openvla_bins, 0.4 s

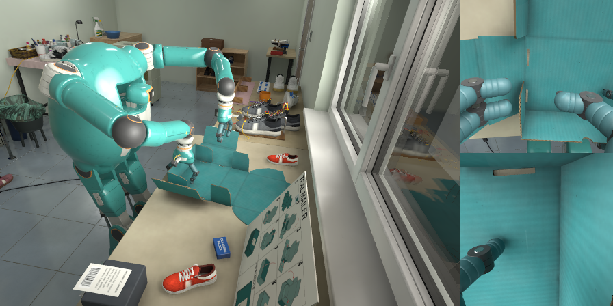R -200 108 1193, -12 85 51, -94 -26 22, 65, tips 0 -41 143, 12 42 143, -12 41 143. L -30 -63 1235, -6 86 50, -32 46 -83, 38, tips 0 25 130, 12 -30 131, -12 -30 131. Base. Camera 1476, 6 -87 -49

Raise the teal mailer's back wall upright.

128 128 128 128 128 128 138 128 128 128 128 128 128 128 128 128 174 169 156 128 128 128 67 128 129 127 128 132 128 128 133 128 128 128 128
